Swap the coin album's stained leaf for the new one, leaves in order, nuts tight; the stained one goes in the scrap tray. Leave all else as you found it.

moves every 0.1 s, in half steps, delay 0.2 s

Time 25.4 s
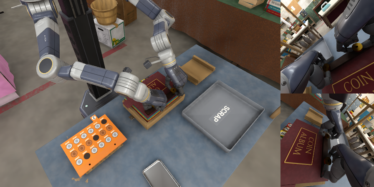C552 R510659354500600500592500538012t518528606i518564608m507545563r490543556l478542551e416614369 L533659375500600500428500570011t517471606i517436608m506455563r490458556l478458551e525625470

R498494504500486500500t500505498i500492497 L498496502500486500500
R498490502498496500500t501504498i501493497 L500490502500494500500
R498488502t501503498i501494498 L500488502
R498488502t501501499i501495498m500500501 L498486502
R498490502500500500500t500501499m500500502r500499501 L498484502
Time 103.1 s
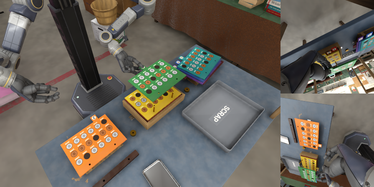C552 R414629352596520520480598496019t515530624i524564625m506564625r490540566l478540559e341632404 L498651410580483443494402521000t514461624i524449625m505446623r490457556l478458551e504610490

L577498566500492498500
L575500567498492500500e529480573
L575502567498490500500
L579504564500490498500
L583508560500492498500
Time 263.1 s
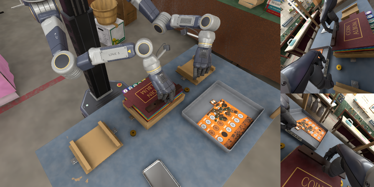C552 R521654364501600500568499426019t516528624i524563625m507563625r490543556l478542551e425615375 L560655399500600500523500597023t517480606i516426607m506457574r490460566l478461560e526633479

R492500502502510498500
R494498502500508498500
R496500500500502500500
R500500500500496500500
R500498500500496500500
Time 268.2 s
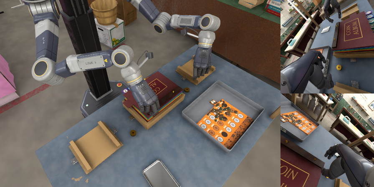C552 R501650347501600501566500425038t515520624i524573625m506573625r490541566l479540559e408618369 L560655399500600500523500597023t517480606i516426607m506457574r490460566l478461560e526633479

R458502466
R479500485
hold
R498498502
hold
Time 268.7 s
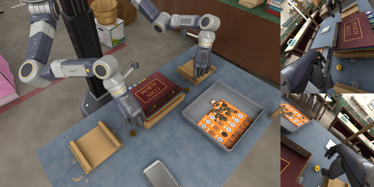C552 R489651336500600500566500425038t515520624i524573625m506573625r490541566l479540559e395619368 L560655399500600500523500597023t517480606i516426607m506457574r490460566l478461560e526633479

hold
Rt500497501i499505501m500496498
R500500502t500487502i497515502m499483487
Rt500476501i495525500m499471467
Rt500473498i494525497m500477459
R498498502t500481497i494517497m501489466
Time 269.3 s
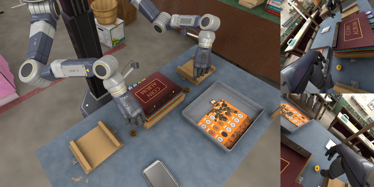C552 R489651336500600500566500425046t515512626i522584627m505561617r490541566l479540559e395619368 L560655399500600500523500597023t517480606i516426607m506457574r490460566l478461560e526633479

Rm501497485
Rm501499494
Rm500500496
R498500502500498500500t500508501i500496501m500501497
R498502500500494500500t500515501i500488501 L498502500
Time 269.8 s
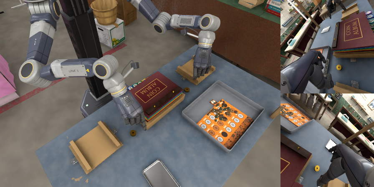C552 R489651336500600500566500425071t515488623i515605624m506543577r490541566l479540559e395619368 L560655399500600500523500597023t517480606i516426607m506457574r490460566l478461560e526633479

R498508500500488500500t500514499i500488501 L496506500
R496514500500478500500t500511494i500491499 L494512498
R494520498500472500500t500511488i499490489 L494516498
R496520496500470500500t501511485i500488484 L494518498
R496520498500468500500t501511488i501490484 L494518496
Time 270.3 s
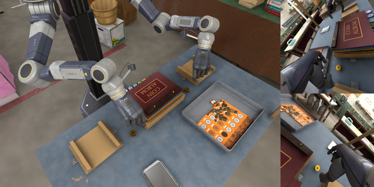C552 R489654336500600500575500434045t515507621i515590625m506543574r490541566l479540559e394620369 L560657399500600500523500597023t517480606i516426607m506457574r490460566l478461560e525634479

R496522498500468498500t501505493i502492491 L494518496
R494522498500468498500t500504497i500497497 L494516498
R494520498500468500500t500501499e498500500 L494516498
R496520498500468500500t500504499i500498499m500500499e502498498 L494518496
R496522498500468500500t500501500i500499500m500500499 L494518496
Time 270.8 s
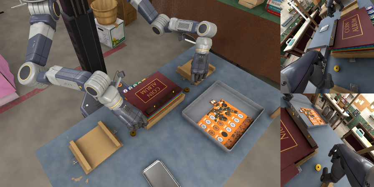C552 R488660335500600500592500460025t516519606i516575607m506543574r490541566l479540559e391623370 L558662398500600500523500597023t517480606i516426607m506457574r490460566l478461560e523636479

R496522498500468500500t500502500i500497500 L494518498
R496520498500468500500t500499501i500500501m500500501 L494516498
R496520498500468500500m500500501 L492516496
R494522498498468500500t500499500i500501500 L492516496
R494520500498470500500 L494516498
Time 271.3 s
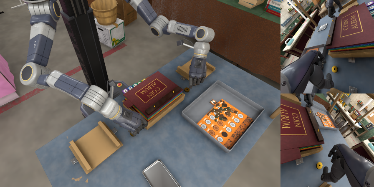C552 R487666334500600501599500489023t516521606i517573608m506543574r490541566l479540559e392624370 L557668396500600500523500597023t517480606i516426607m506457574r490460566l478461560e522638479

R496514500500476500500 L496514498
R498510500500484500500 L496508500
R498504500500492500500 L498502502
R498500502
hold
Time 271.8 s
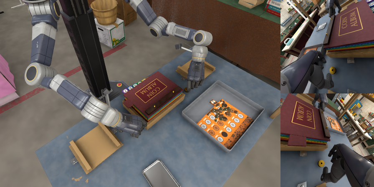C552 R486671333500600500599500511024t516520606i517574607m506544575r490541566l479540559e397624370 L556671395500600500523500597023t517480606i516426607m506457574r490460566l478461560e520639479

hold
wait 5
R500512504 L498512502e504496502
R500526504 L498524502500502500500
R500538504 L500538502
R500542502 L498542502
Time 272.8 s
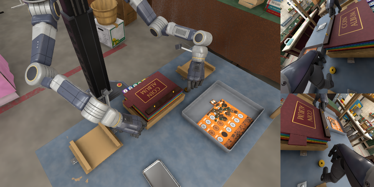C552 R486672333500600500599500511024t516520606i517574607m506544575r490541566l479540559e397625371 L556672395500600500523500597023t517480606i516426607m506457574r490460566l478461560e521639480

R498538502 L498538502
R498528502 L498528502
R498516502498500498500 L498516502
R498508502 L498508502
Re502494496
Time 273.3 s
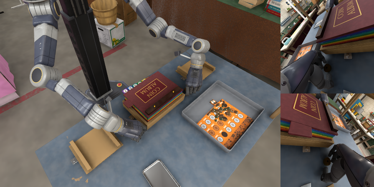C552 R486682334500600501599500511024t516520606i517574607m506544575r490541566l479540559e399628373 L556682395500600500524500597023t517480606i516426607m506457574r490460566l478461560e519641480

hold
R498502502 L498504502500500500500
Ri500500501 Li500499501
Rt501504500i500496501 Lt500496500i500503501
Rt501505500 Lt500495500i500504501
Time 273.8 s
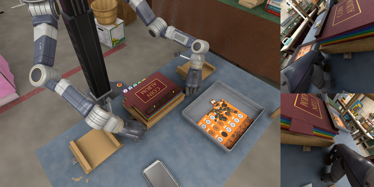C552 R487683334501600500599499512024t516520606i517574607m506544575r490541566l479540559e398628373 L556683395500600500524500597023t517480606i517427607m506457574r490460566l478461560e519641480

Ri501495500
R498502502t500503500i500495500 Lt500497500i500504501
Li501504501
Ri500496500 Lt501498500i501504501
Rt500502500i500496500 Lt501498500i501504500
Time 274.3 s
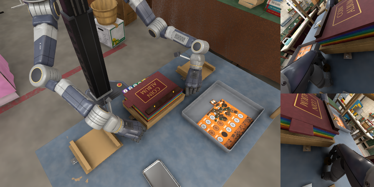C552 R487683334501600500599499512016t517525606i517568607m506543575r490541566l479540559e398628373 L556683395500600499524501597016t517475606i517431607m506457574r490460566l478461560e519641480

Rt501503500i501496500 Lt501497500i500505500
Rt501501500i500500501 Lt500501500i500501500
Rt500502499i500498499m500500499 Lt500497499i500503499m500500498r500500498l501500499
Rt500504498i500495498m500500497r500500497l500500498 Lt501494498i501505498m500500497r500500497l501500497
Rt500507498i501493498 Lt501493498i501506498m500500497
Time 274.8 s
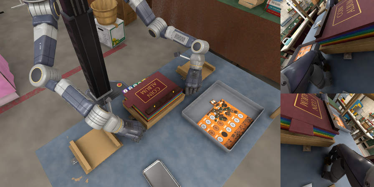C552 R486683334501600500599499512013t517527606i518565607m506543574r490541566l479540559e398628373 L556683395500600500524500597013t517474606i518435607m506457574r490460566l478461560e519641480

Rt500506498m500500497r500500497l501500497 Lt501493498i501507498m500500497r500500497l501500497
Rt500507498i501492498m500500497r500500497 Li501508498m500500497r500500497
R498500502t501507498m500500497l501501498 L498500504m500500497r500500497l500500498
R498494502m500500497r500500497l500500498 L500494504m500500497r500500497l500500498
R498482502m500500497l500500498 L500484502
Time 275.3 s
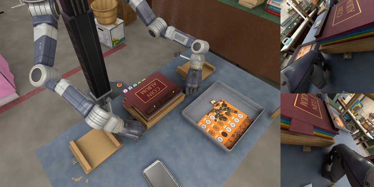C552 R487683334501600500599499512011t517528606i518564607m506544570r490541562l479540556e398628373 L556683395500600500524500597011t517472606i518436607m506457569r490460562l479460556e519641480

R500456504i502492496m500500497r500501497l500500498 L498458500t500493497m500500497r500499497l500499498
R502430506 L494430498
R504410508m500500497r500501498l500501498 L492408498
R508400510e503456480 L490400496m500499498r499499498l500499498
R515400513m500501498r500501498e509452480 L485402489
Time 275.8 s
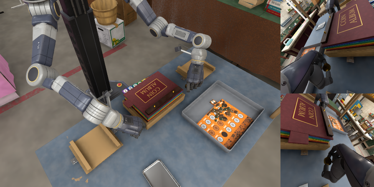C552 R487673334500600500599500512010t517529606i518564607m506544566r490541558l479540553e397626371 L555672395500600500524500597010t517471606i518435608m506457565r490459558l479460553e520640480

R521412521e515458483 L477414481
R540442540m500501499l500501499 L458442466m500499499r500498499
R561472557 L440472449
R573490567 L429492439
R573498565e554490507 L429498439
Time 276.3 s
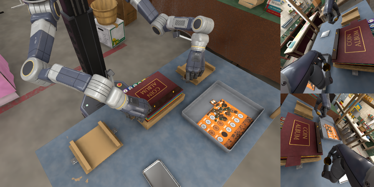C552 R495651341500600500599500512011t517529607i518564607m506545563r490542556l478542551e399616367 L548651388500600500524500597011t517471606i518435608m506455563r490458556l478459551e523633474

R557500553 L442498453
R538498538 L458498468
R519498521 L477498485
hold
hold
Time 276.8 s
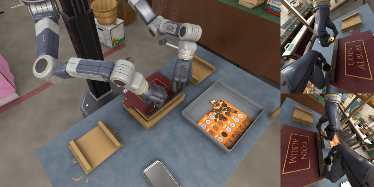C552 R510651355500600500599500512011t517529607i518564607m506545563r490542556l478542551e411614369 L533651375500600500524500597011t517471606i517435608m506455563r490457556l478459551e518631466

hold
R500510504 L496510502
R502520506 L494520500
R502526506 L492524498t500494498i502509496
R502524504 L492524498
R502518504 L494518500
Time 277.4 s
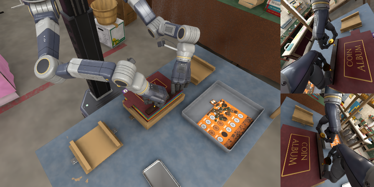C552 R511653355500600500599500512011t517529607i518564607m506545563r490542556l478542551e411615369 L532653375500600500524500597011t517471606i517435608m506455563r490457556l478459551e517632466

R500508502 L498508502
R500502502 L500504502
R500500500
R500502502 L500502504
R498502506 L500502506
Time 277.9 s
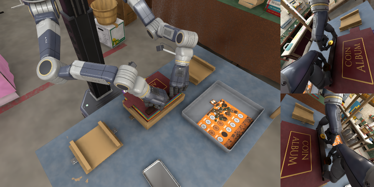C552 R512658355500600500599500512011t517529607i518564607m506545563r490542556l478542551e412618370 L532657374500600500524500597011t517471606i518435608m506455563r490457556l478459551e516634466

R496502506 L498502506
R494502504 L496502504
R494502500 L496502500
R496502498 L496504498
R500504498 L500504498
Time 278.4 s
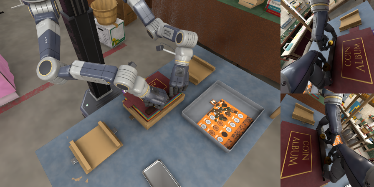C552 R511658356501600500599499512011t517529606i518564607m506545563r490542556l478542551e412618370 L531658374500600500524500597011t516471606i518435608m506455563r490457556l478459551e516634466

R502504500 L502504500
R502504502 L502504502
R502506504 L502506504
R500506502 L500508504
R498508502 L498508502
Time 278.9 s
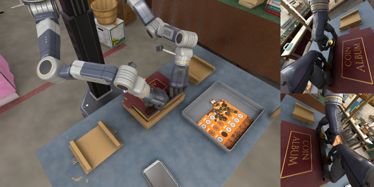C552 R512658355501600500599500512011t517529606i518564607m506545563r490542556l478542551e412618371 L532658374500600500524500597011t516471606i518436607m506455563r490457556l478459551e516634466

hold
hold
R498500500 L500500502
R498492500 L500492502
R498490500 L502490502
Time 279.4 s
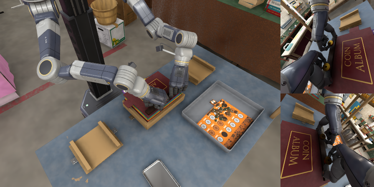C552 R511658356501600500599499512011t517529606i518564607m506545563r490542556l478542551e412618371 L531658374500600500524500597011t516471606i518436607m506455563r490457556l478459551e516634466

R496490500 L502490504
R494492500 L504492506
R494496500
R496502500 L502502504e506496504
R498506500 L500506502
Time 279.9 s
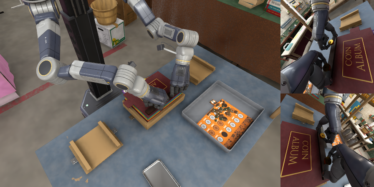C552 R511657355500600500599500512011t517529606i518565607m506545563r490542556l478542551e412618370 L532657375500600500524500597011t516471606i518436607m506455563r490457556l478459551e516634466

R500504502 L502504502t502494498i501508496
R502502504e506492498
R498500506 L498500504
R494500504 L496500504
R494502502 L494502502
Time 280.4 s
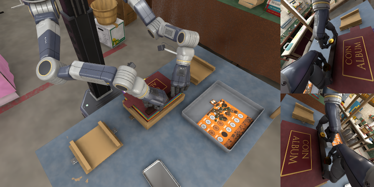C552 R511658355500600500599500512011t517529606i518564607m506545563r490542556l478542551e411617370 L533658375500600500524500597011t517472607i518436607m506455563r490457556l478459551e517634467

R496502498 L494502500
R498502496 L498500498
R500502498 L500500498
R502504500 L502502500
R502504502 L502502502
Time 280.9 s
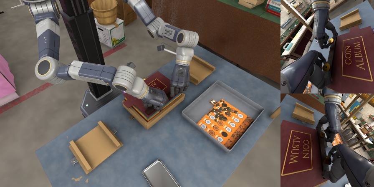C552 R510658355500600500599500512011t518529606i518564607m506545563r490542556l478542551e411617370 L533658375500600500524500597011t518472607i518436607m506455563r490457556l478459551e517634467

R500504504 L498500504
R498504504 L496500504
R496506502 L496502502
R498508500 L496502500
hold
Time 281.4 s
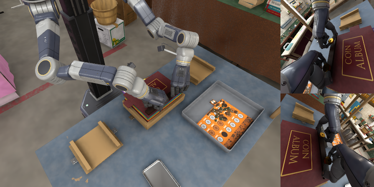C552 R511658355501600500599499511011t518529606i519564607m506545563r490542556l478542551e411617370 L533659375500600500524500597012t517472607i518436607m506455563r490457556l478459551e517634467

hold
R498500502
R498492502
R498490500
R496490500
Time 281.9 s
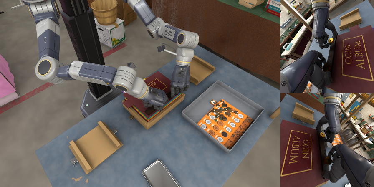C552 R511658355501600500599500512011t518529606i519564607m506545563r490542556l478542551e411617370 L533659375500600500524500597011t517472607i518436607m506455563r490457556l478459551e517634467

hold
hold
R498502500
R498506502
R498504504
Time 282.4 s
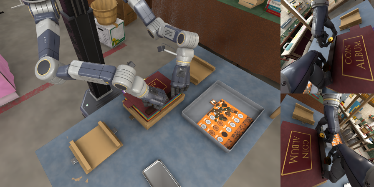C552 R510657355500600500599500512011t518529606i518564607m506545563r490542556l478542551e411617370 L533659375500600500524500597011t517472607i518436607m506455563r490457556l478459551e517634467

R498502504
R496500502
R494500500
R496502498
R498502498
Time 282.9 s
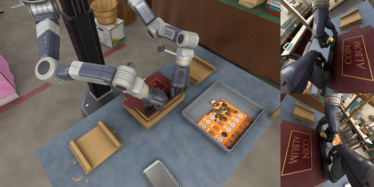C552 R510658355500600500599500512011t518529606i518564607m506545563r490542556l478542551e410618370 L533659375500600500524500597011t517472607i518436607m506455563r490457556l478459551e517634467

R502500500
R504498502
R502498506
R500500508
R496500506
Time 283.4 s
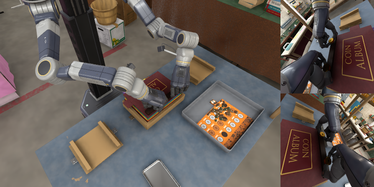C552 R510658354500600500599500512011t518529606i519564607m506545563r490542556l478542551e411618370 L533659375500600500524500597011t517472607i518436607m506455563r490457556l478459551e517634467

R496500502
R498502502
R500502502 Lt501493497i501507498
R500500502
hold
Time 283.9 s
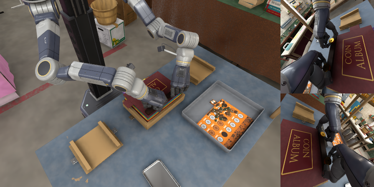C552 R510659354500600500599500512011t517529607i518564607m506545563r490542556l478542551e410618370 L533659375500600500524500597011t517472607i518436607m506455563r490457556l478459551e517634467

hold
Rt501504499i500496499 Lt500497499i500504499
R500498502t499500500i500499500 Lt500500501i500501500
Rt500498500i500501500 Lt500502500i500499500
R500498502t500497500i500503500 L498498500t500503500i500497500
R500494502t500496500i500504499 L498496502t500504499i500496499
R498488502t499494500i499506500m500499503r500499502l500499501 L498488502t499506501i499493500m500501503r500501502l500501501
R498478502t499495499i499505500m500499507r500497503l500500503 L500478502t499505499i499495500m500501506r500504503l501503503
R498472502t500498499m500498507r500499506l500499504 L500470502t500502499r500501505l500502505
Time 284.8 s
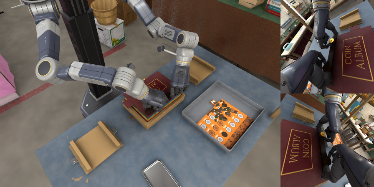C552 R510659354500600500599500512016t517525607i518567607m506545563r490542556l478542551e411618370 L532659375500600500524500597017t517475607i517433608m506455563r490457556l478459551e517634467

R498474502m500500506r500499504l501497504 L500474502m500500506r500501504
R498482502i499501500m500500505r500500503l501498505 L498482502m500500505r500499505l500500502
Rr500500502 Lm500501505l501500502
R498496502r500500502 Lr500499503
Rm500500501r500500502l500500502 Lr500500502l501500502
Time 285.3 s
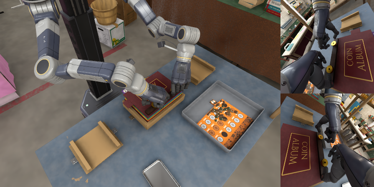C552 R510653355501600500599500512022t517521606i517572607m506543572r490540562l479539556e411616369 L533653375500600500524500597022t516479606i517428608m506456571r490459562l478461556e518632466

Rr500500502 Ll500500502
Rt500504500i500496500r500500502 L500498504t500496500i500504500r500501502l500500502
R498498500500494500500t500505500 L502496504498506498500t501495500i501505500r500501501
R496494498498486500500i500495500 L502494504498514498500i501505500
R494490496496478498500i500496500 L504490506498522498500i500505500
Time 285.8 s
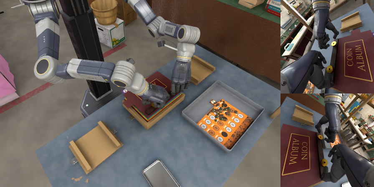C552 R510653354500600500599500512019t517523606i517571607m506543574r490540565l478539560e411616369 L533653375500600500524500597019t517477606i517430608m506457574r490459566l479461559e518632466

R492488496496472498500t500501500i500496500 L508488508498530496500t500498500i500505500
R492486494496468498500t501502500i501495500e518482499 L510488510498532496500t500498500i501505500
R492486494496466498500t501503500i501495500e520478499 L508486510498534496500t500497500i501505500
R492486494496466498500t500503500i500495500 L508486510498534496500t500496500i500505500
R492486494496466498500t500503500i500495500 L508486510498534496500t500496500i500505500
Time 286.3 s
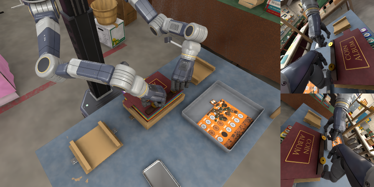C552 R509650352502600497593499536012t517527606i518564607m506543574r490540566l478539560e413613369 L535650376503600498548501588010t517473606i518438608m506457574r490460566l479461559e520628464

R490488494496466498500t500503500i500495500 L508488510498532496500t500496500i500505500
R490488496496468498500t500503500i500495500 L506488510498530496500t500497500i500505500
R492490496496474498500t500504500i500495500 L506490508498526496500t500496500i500505500
R494492498498482500500t500504500i501495500 L504492506498518498500t500496500i500505500
Rt500504500i501495500 Lt500496500i500504500
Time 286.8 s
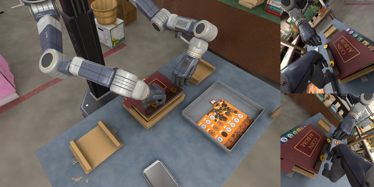C552 R507647350506600494578499563003t517532606i518557608m506543574r490540566l478539560e419609370 L538647378505600494572500569001t517467606i519445608m507457574r490460566l479461559e522619461

R498498502t500503500 Lt500497500
Rt500503500 L498498502500500500500t500497500
Rt500503500 Lt500496500i500500499
Rt500504500 Lt500495500
R496500504t500505500 L492502500t500498499i500501499
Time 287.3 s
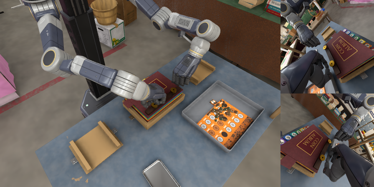C552 R506646350506600494574500567000t517537607i520551608m506543574r490540566l478539560e421607370 L538646378505600493576500565000t517462607i519449608m507457574r490460566l479461559e523617460

R486512509498500500500t500502500 L468514494500494500500t501499498i501503498m500500499r500500499l500500499
R477526513t500502498i500497498m500500499r500500499l500500499 L439526483500488500500t501499498m500500497r500500497l500499498
R469532515m500500497r500500498l501500497 L425530478500486500500l501500497
R471532515r500500497 L427532477500488500500m500500497r500500497l501499498
R478540503m500500497l501500497e476522503 L451542480500492500500m500500497r500499498l500499498
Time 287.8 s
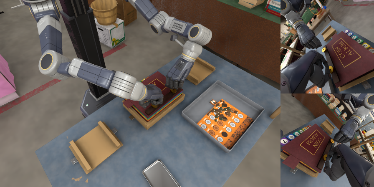C552 R503650352505600493574501567000t517540606i519551608m506543573r490540565l478539559e417610370 L530650375506600494572500569000t518461606i520449607m507457572r490460564l478461558e520622460

R492544494t501502499m500500497r500501498l500501498e498512504 L483546487r500499498
R536530508e539498514 L537530510l500500499
R578510536r499501498l500501499e571484523 L578510536m500499499
R587498568498500498500 L591502568i500503499
R572500575i500501500 L572502579498500500500
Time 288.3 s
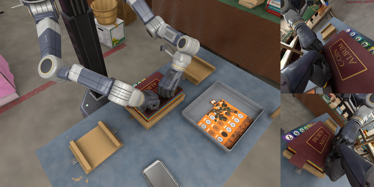C552 R503659354505600494573500568000t518538606i520549607m507543569r491541562l479540556e415615370 L525659373506600494569500572000t521459605i520448608m507457569r490459561l479460555e516628461

R504500538t499507497i501498499 L504502540t499493497i501509495e508526534
R437498483t499514492i502491494 L439500485t501486492i503515490m500500499r500500499l500500499
R415496436t502519488i503484488m500501498r500501498l500500498 L415498438t502483489i503517487m500500498r500500497l500499498
R438496421i503484488m500500497r500501497 L436498419t502483488m500500497
R508498462500500500500m500500497l500501498e532472502 L506496462t503482488m500500497r499499497l500499498
